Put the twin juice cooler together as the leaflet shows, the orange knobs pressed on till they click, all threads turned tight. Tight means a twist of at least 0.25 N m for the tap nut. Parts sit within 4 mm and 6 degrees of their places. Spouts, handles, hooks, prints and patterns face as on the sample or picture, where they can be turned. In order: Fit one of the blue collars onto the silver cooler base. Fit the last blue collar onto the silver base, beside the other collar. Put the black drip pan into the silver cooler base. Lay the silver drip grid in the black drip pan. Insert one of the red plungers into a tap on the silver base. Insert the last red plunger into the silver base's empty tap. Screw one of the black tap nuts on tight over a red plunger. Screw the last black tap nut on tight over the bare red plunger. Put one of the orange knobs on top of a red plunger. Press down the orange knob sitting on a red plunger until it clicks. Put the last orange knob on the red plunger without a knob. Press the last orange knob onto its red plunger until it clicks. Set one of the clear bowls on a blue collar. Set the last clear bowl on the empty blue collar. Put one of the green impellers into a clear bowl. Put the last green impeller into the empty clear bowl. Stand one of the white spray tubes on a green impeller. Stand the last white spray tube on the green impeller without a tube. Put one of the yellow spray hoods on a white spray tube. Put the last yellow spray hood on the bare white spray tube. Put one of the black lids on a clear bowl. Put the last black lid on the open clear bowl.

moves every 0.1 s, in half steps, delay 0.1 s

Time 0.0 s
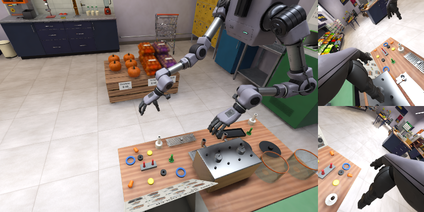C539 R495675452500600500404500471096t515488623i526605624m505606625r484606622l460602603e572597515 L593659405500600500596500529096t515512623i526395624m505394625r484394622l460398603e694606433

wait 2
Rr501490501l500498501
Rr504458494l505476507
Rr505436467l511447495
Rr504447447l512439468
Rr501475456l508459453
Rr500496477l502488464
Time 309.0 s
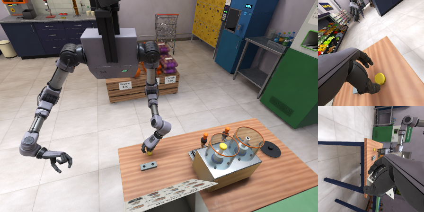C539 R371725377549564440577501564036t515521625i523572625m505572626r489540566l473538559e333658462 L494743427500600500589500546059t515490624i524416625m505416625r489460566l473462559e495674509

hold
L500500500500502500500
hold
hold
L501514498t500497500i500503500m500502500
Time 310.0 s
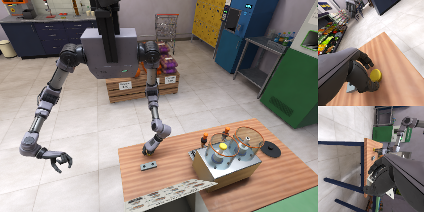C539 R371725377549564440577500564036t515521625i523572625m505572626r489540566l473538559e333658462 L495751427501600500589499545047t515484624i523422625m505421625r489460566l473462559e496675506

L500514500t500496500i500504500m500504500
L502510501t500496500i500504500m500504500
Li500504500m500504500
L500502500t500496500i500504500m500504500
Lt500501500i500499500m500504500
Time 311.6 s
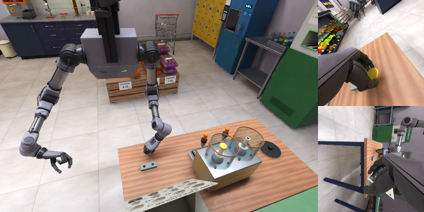C539 R371725377549564441577500564036t515521625i523572625m505572626r489540566l473538559e333658462 L497745425500600500586499551033t515478624i523429626m505430625r489460560l473462555e497675508

L566398454500442500500t502479495i499511497m500509497l500499498
L570394452500438500500i499512497m500510497r500499498l500499498
L569396454500438500500r500499498
L572396457500438500500r500499499l500499499
L575396459500436500500
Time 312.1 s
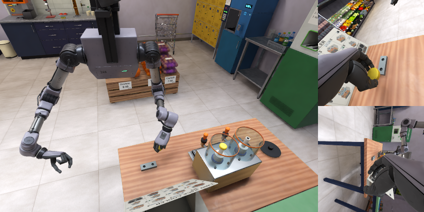C539 R371725377549564441577500564036t515521625i523572625m505572626r489540566l473538559e333658461 L513719414500600501551499586033t514477624i523429625m505430625r488458557l473461552e509673511

L575400462498436499500
L578398462498434499500
L581402467500436500500
L587404470500436500500
L592408474500436500500
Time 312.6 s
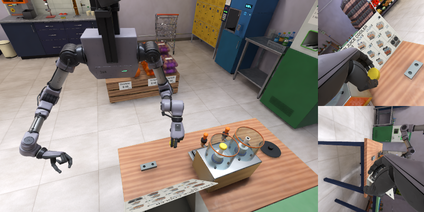C539 R371725377549564441577500564036t515521625i523572625m505572626r489540566l473538559e333658462 L533692404500600500496500600033t514477624i523429625m505430625r488458556l472460551e525670505

L596410475500436500500
L601418479501438498500
L608424482501438498500
L615432486501438498500
L620444490501440498500
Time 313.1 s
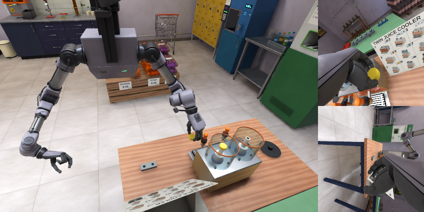C539 R371725377549564440577500564036t515521625i523572625m505572626r489540566l473538559e333658462 L559669398499600500442500582033t514477624i523429625m505430625r488458556l472460551e546660491

L627454494500442500500
L629464498500446500500
L631476502500450497500
L632486503500454497500
L631500508501458498500
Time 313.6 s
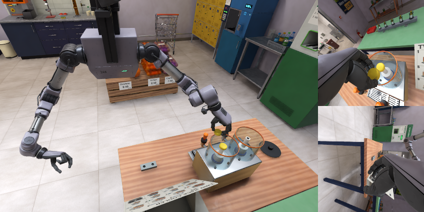C539 R371725377549564441577500564036t515521625i523572625m505572626r489540566l473538559e333658462 L592658397499600500410500543033t514477624i523429625m505430625r488458556l472460551e562645482

L634508510501460498500
L633518512501464498500
L628526511501470498500
L608538509500476497500
L586548508500480497500
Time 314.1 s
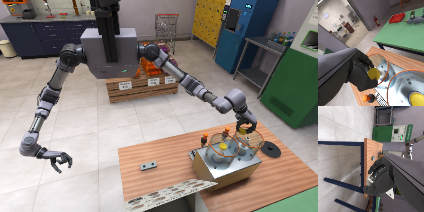C539 R371725377549564440577500564036t515521625i523572625m505572626r489540566l473538559e333658462 L626659400499600500401499511033t514477624i523429625m505430625r488458556l472460551e564639471

L546554505
L517552502501496498500
L503538500t503479494r500499500
Lt503482496i499509498m500508497l500499499
Lt503485497i499508499m500506498
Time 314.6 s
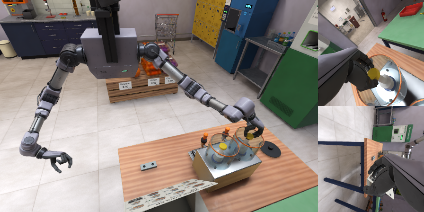C539 R371725377549564441577501564036t515521625i523572625m505572626r489540566l473538559e333658462 L638670401499600500400499501033t514477624i523429625m505430625r488458556l472460551e562639463

hold
Lt502485497i499508498
hold
hold
L500502500
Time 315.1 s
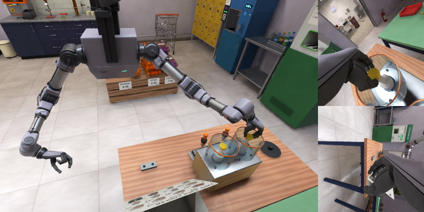C539 R371725377549564441577500564036t515521625i523572625m505572626r489540566l473538559e333658462 L638671401500600500400500501033t515478624i523429625m505430625r488457556l472459550e562639463

hold
hold
hold
L500502500
L500506503
L500510503
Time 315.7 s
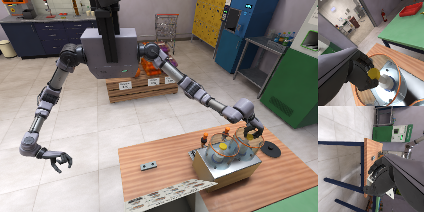C539 R371725377549564441577500564036t515521625i523572625m505572626r489540566l473538559e333658462 L638671401500600500400500501033t515478624i523429625m505430625r488457556l472459550e562639463

L500510503t500485497
L500510500
L500512500
L500512500
L499510502
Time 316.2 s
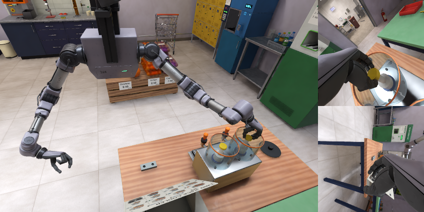C539 R371725377549564441577500564036t515521625i523572625m505572626r489540566l473538559e333658462 L638674401500600500400500501033t514478624i523429625m505430625r488457556l472459550e561640464

L500510500
L500510500
L500508500
hold
Lt503482496i499509498m500508497
Lt503480495i499510498m500509497
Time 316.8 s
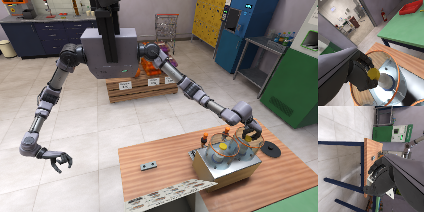C539 R371725377549564441577500564036t515521625i523572625m505572626r489540566l473538559e333658462 L639676401500600500400500501033t514478624i523430625m505430625r488457556l472459550e561641464

Lt504478495i499511498
Lt502489498i500505499m500505499
Lt499500500i500499500m500500501
L500502500t499501500m500499500
Li500499500
Lt500501500i500499500m500499500
Li500499500m500499500
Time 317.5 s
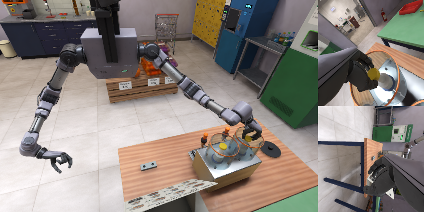C539 R371725377549564441577500564036t515521625i523572625m505572626r489540566l473538559e333658462 L639676401500600500400500501036t513480625i523428625m505429625r488457556l472459550e561641464

Lt500505500i500495500m500495500
Lt501505500m500494500r500502504l500501504
Lt501503500r500503507l501503505
Lt501499500i500501500m500499500l500502505
L500484500t501502500i500498500m500498500r500501505l500501505
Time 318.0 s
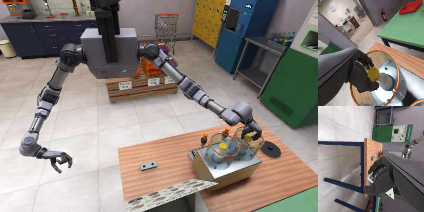C539 R371725377549564441577500564036t515521625i523572625m505572626r489540566l473538559e333658462 L638676401500600500400500501046t514484625i523423625m505423625r488459560l472461553e561641464

L500462500i500497500m500497500r500500504l500501504
L498438499
L497428497
L489432480l500500501
L477444453
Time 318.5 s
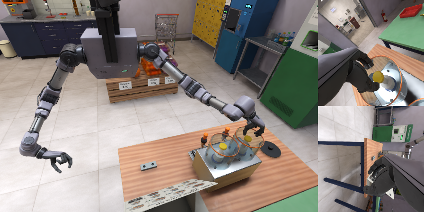C539 R371725377549564441577500564036t515521625i523572625m505572626r489540566l473538559e333658462 L638665401500600500400500501051t515486625i523421625m505420625r489460566l473463559e563638464

L473458445
L477470456
L488484477
L495494490
hold
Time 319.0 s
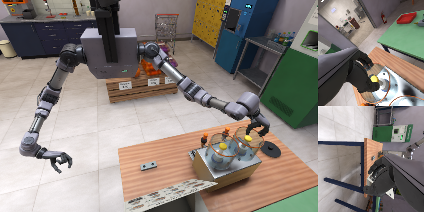C539 R371725377549564440577501564036t515521625i523572625m505572626r489540566l473538559e333658462 L633655391500600500400500501051t515486625i523420625m505420625r489460566l473463560e559635451

hold
hold
hold
L502500501
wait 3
B500501500
B498505498
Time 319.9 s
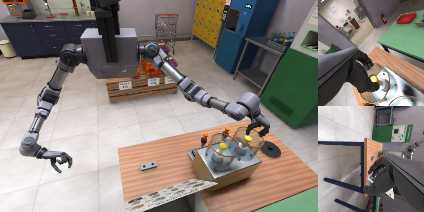C539 R371725377549564441577500564036t515521625i523572625m505572626r489540566l473538559e333658462 L633655391500600500400500501051t515486625i523420625m505420625r489460566l473463560e559634451

B495511496
B492518493
B489525491
L502498501 B486532489
B483538487
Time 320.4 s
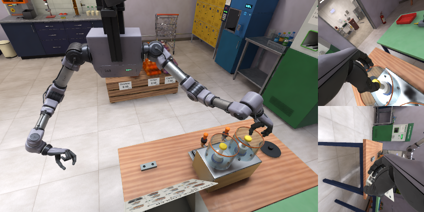C539 R376725384548564439578501562036t515521625i523572625m505572626r489540566l473538559e339658467 L638655392500600500400500503051t515486625i523420625m505420625r489460566l473463560e564634453

B481543484
B479548482
B477553480
B475557479
B473562478
